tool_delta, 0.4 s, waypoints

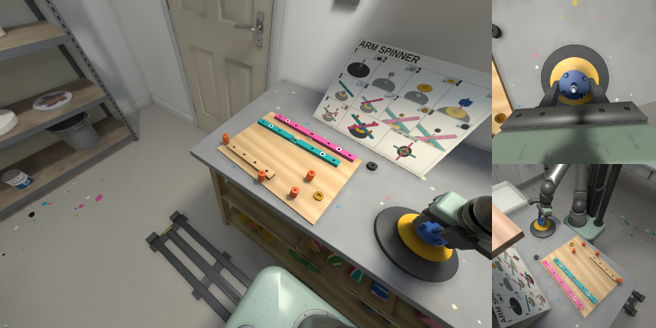R 422 415 137, 24 96 18, 61 0 -80, 55. Base. Camera 491, 0 78 62, 100 0 0

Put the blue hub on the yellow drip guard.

R500500500500500500517 B500500500
